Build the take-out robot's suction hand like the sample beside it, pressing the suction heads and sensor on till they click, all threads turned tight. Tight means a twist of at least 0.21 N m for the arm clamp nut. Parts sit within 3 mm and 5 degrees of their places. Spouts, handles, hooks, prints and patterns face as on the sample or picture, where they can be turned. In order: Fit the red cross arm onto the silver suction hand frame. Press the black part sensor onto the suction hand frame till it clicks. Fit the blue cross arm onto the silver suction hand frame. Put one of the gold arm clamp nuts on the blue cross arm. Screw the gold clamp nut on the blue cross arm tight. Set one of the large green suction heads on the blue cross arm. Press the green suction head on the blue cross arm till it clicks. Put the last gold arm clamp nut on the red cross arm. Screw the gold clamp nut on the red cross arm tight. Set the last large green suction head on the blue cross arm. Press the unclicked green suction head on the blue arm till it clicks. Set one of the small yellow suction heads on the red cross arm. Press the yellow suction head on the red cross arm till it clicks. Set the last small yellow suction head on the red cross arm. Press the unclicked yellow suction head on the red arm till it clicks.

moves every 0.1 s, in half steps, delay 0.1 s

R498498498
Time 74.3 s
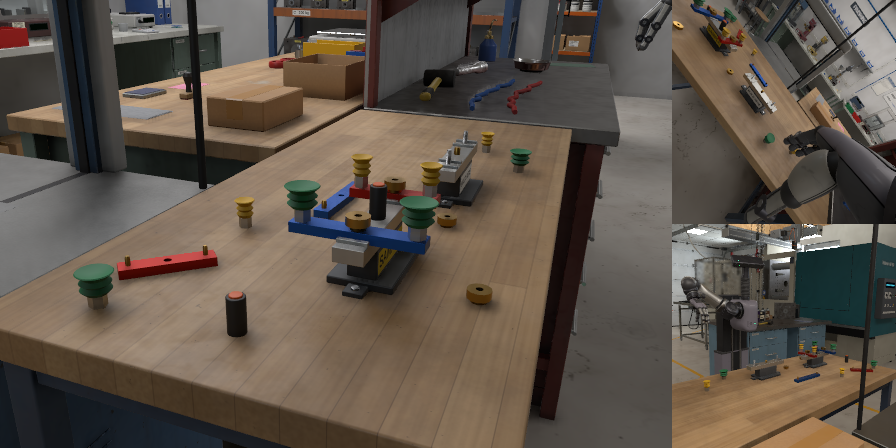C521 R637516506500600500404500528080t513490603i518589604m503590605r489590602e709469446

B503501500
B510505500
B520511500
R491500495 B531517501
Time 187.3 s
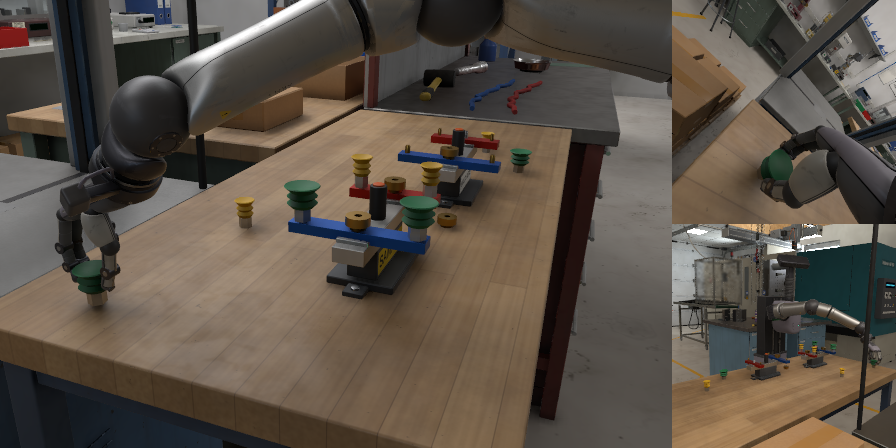C521 R440564397500600500417500556028t513518604i520559605m505559605r492534549e528496403

R546420541500516500500t501526492r500501498
R570424567500522500500e552408556
R590436584500524500500
R604452596500526500500
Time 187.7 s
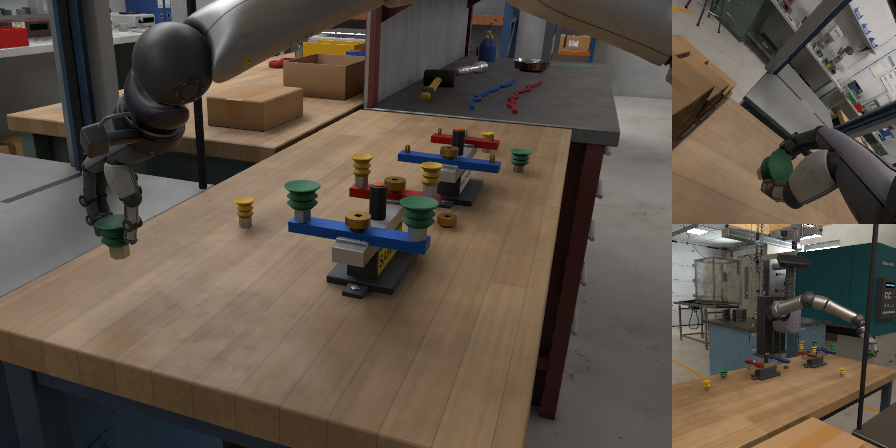C521 R448554406500600500423499563028t512518604i520559605m505559605r492535548e535483411

R608466599500528500500t503526491r500501499
R611476603500528498500
R611480603500528498500
R611482603500528498500
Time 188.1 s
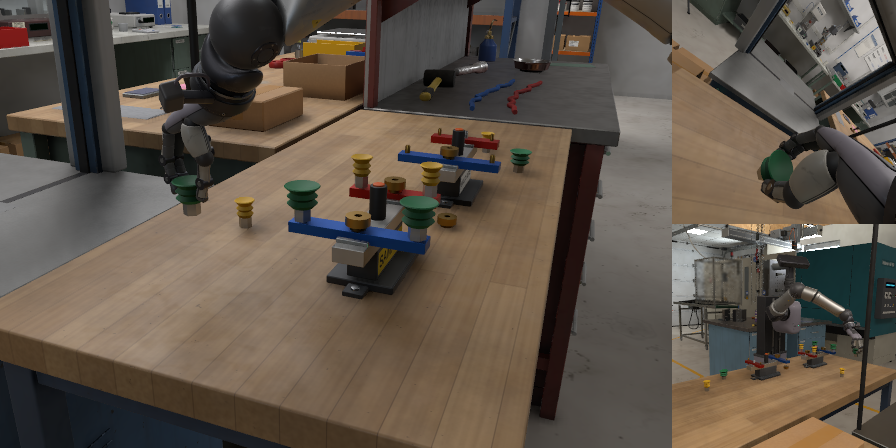C521 R465549422500600500433500574028t512518604i520559605m505559605r492536547e548473422

R613482602500528500500
R611484603500526500500
R611484603500526500500
R611484601500528498500
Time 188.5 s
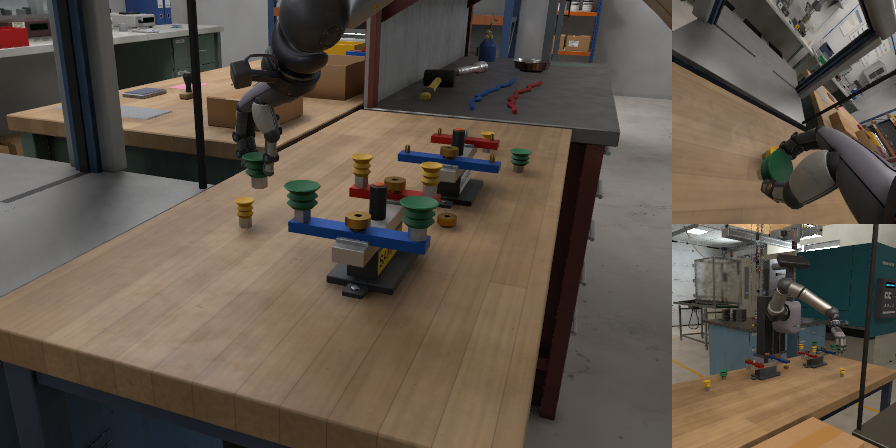C521 R484546442499600500446500584028t512518604i520559605m505559605r492536547e563468432

R611484601500528498500
R611484601500528498500
R609484603500528500500e601502535
R609484603500526500500e601508531
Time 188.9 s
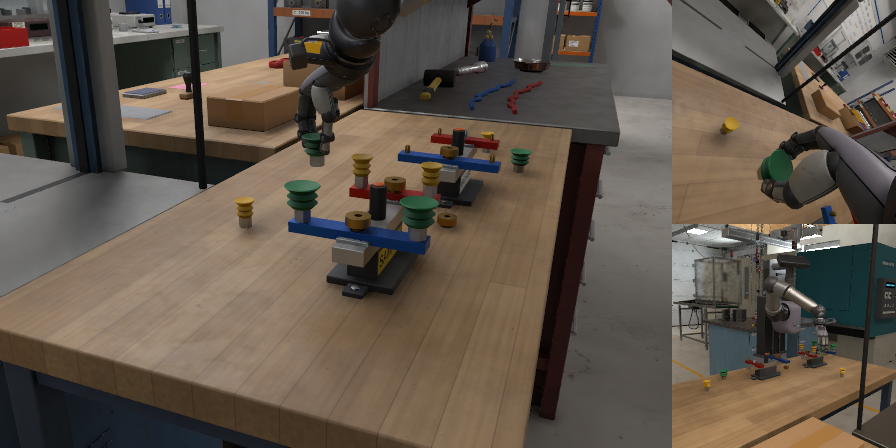C521 R502544459499600500460500592028t512518604i520559605m505559605r492536547e579468440

R606484599500526498500e598512526
R593488583500522498500
R577492568500520498500
R562494556502516498500e542496499
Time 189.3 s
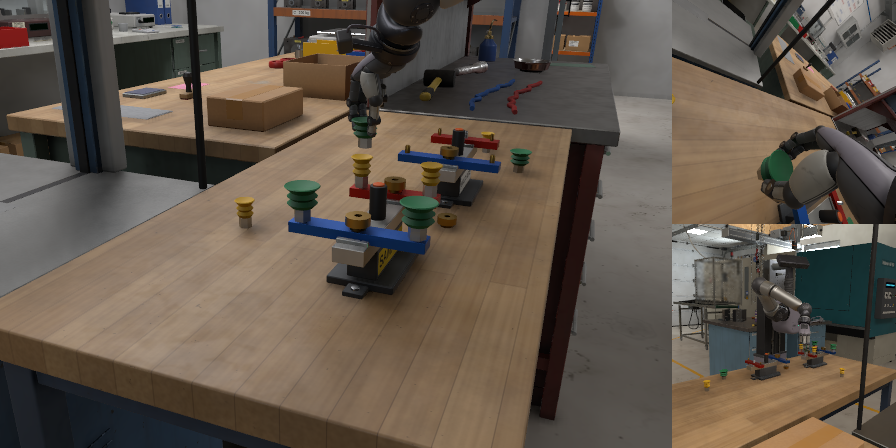C521 R515542471499600499470501595028t512518604i520559605m505559605r492536547e593470444

R558496553502514498500e505448461
R560494557502512500500e485424438
R563494560502510500500e476424433
R556498553e477448449
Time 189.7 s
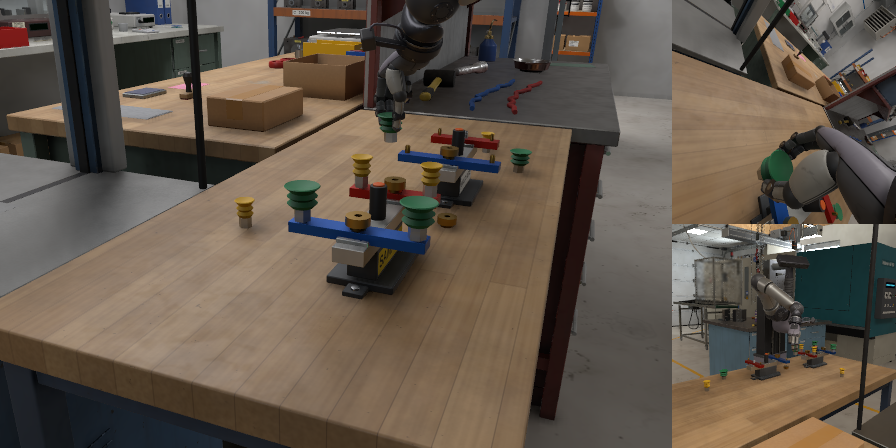C521 R524542480500600500477501597028t512518604i520559605m505558605r492536547e593461437

R544504541t504526492m500487496e480468467
R526506524e487484482
R512502510500502500500e492494491
hold
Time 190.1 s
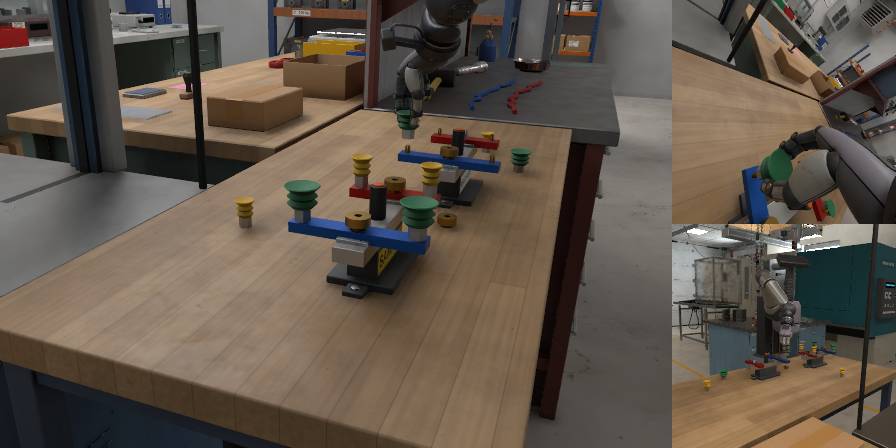C521 R530543486500600500478500598028t513518604i520559605m506558605r492536547e591457433

hold
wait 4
R498498498
hold
hold
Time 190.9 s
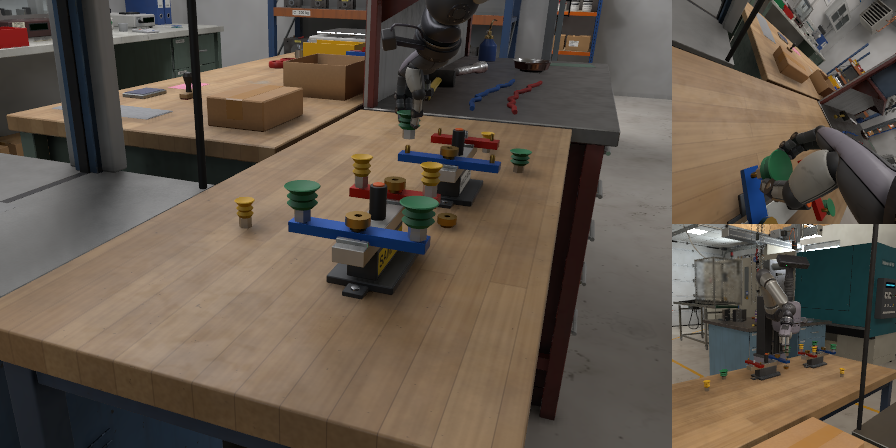C521 R530543486500600500479500598028t513518604i520559605m506558605r492536547e590457432

hold
R500500498
R502502498502496500500e495498497
R501506496502494500500e491494493
R501510496500494500500e484492491
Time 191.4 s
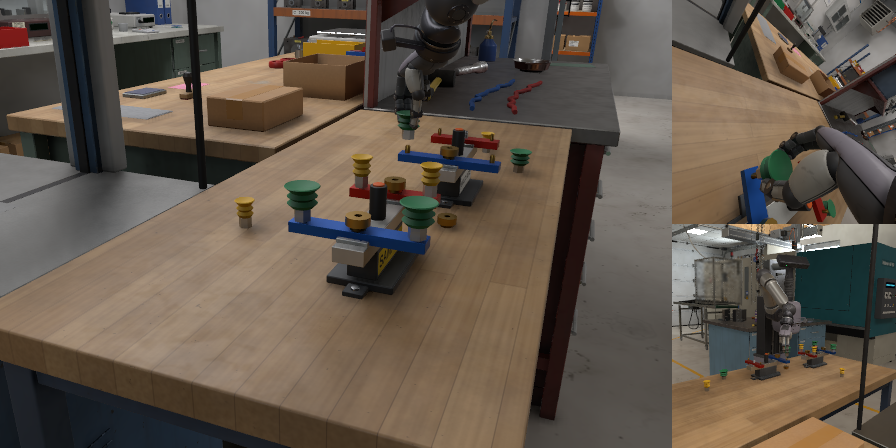C521 R530543486500600500478500597028t513518604i520559605m506558605r492536547e590457432

R499512496e480494491
R500512498500498500500e478494490
R500510498e478494490
R500510498e476494490
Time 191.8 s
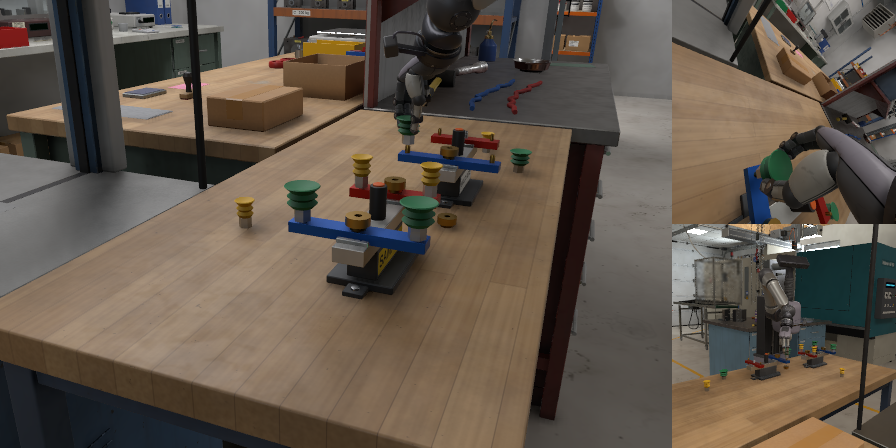C521 R530546486500600500476500597028t513518604i520559605m506558605r492536547e586456430

R500510498e476496490
Re483498493
hold
hold
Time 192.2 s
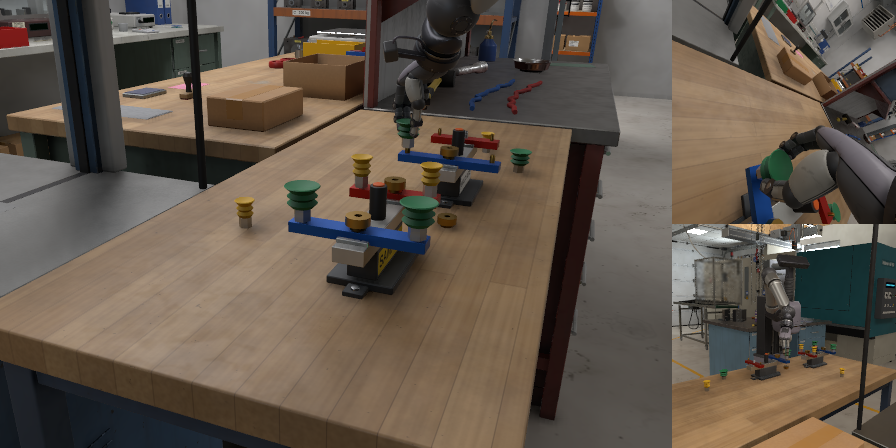C521 R530546486500600500476500597028t513518604i520559605m506558605r492536547e583455429

hold
hold
R502506498e491500497
R502510498e483500493
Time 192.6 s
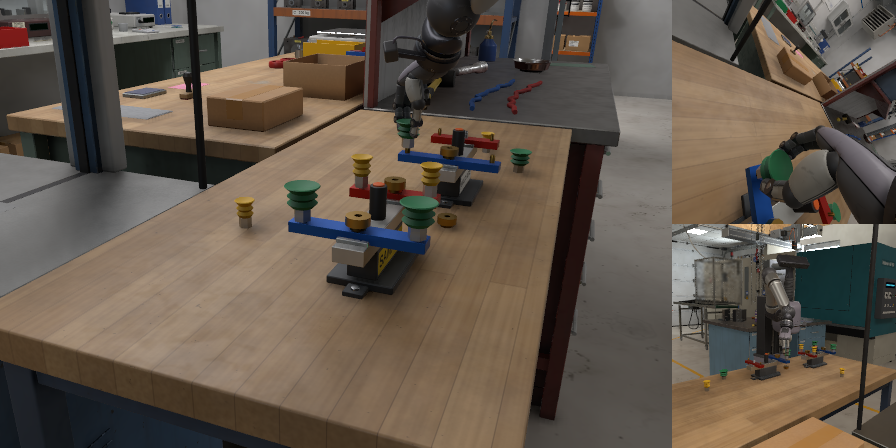C521 R530546486500600500476500597028t513518604i520559605m506558605r492536547e583455429

R500514498e474498490
R500518498e470500491
R500520498e473502495
R500522498
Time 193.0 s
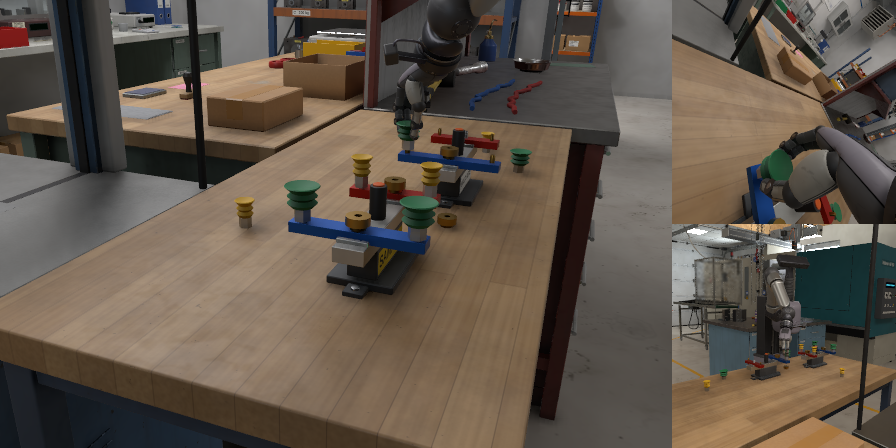C521 R530547486500600501476499597028t513518604i520559605m506558605r492536547e580454427

hold
hold
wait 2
R500508500t501520494i498489497m499491497
R500500500t500507499i499496499m500497499
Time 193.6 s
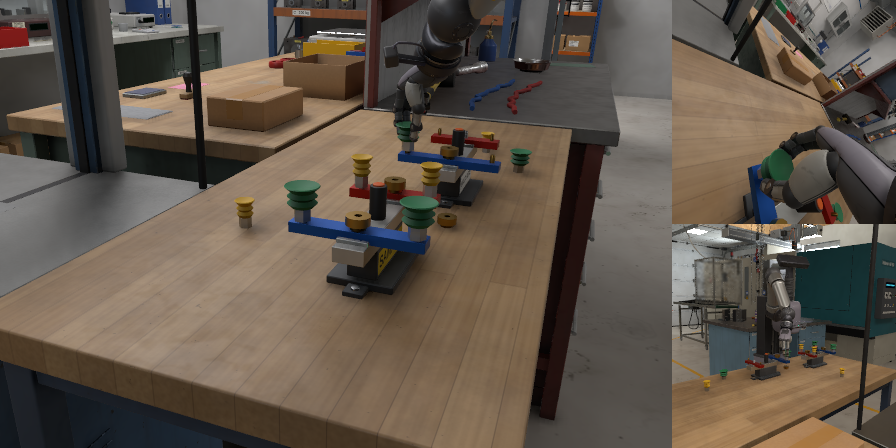C521 R530548486500600501476499597028t513518604i520559605m506558605r492536547e579454427

Rt500499500i500501500m500501500
R502498498t500498500i500502500m500502500
R502498498t500498500i500504500m500503500
R500494498t500497500i500504500m500504500
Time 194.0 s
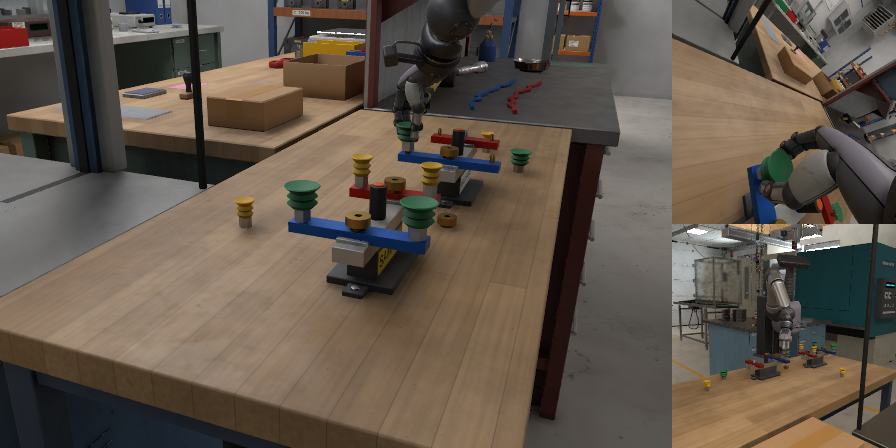C521 R530548486500600500476500597032t513515604i520560605m506560605r492536547e580454427

R500488498t500490500i500511500m500511500r500499504
R499480496t500492500i500509500
R501466496m500508500r500500505
R501454494r500499505
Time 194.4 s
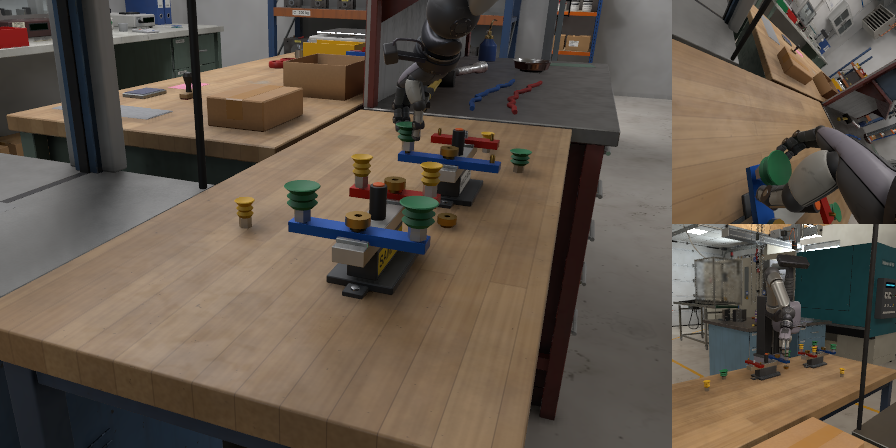C521 R530546486500600500476500597050t513508604i520570605m506569605r492535550e582454427

R503458481e518480477
R507470468r500499503e497474458
R507486456e476472445
R506498454t500501500e466476443
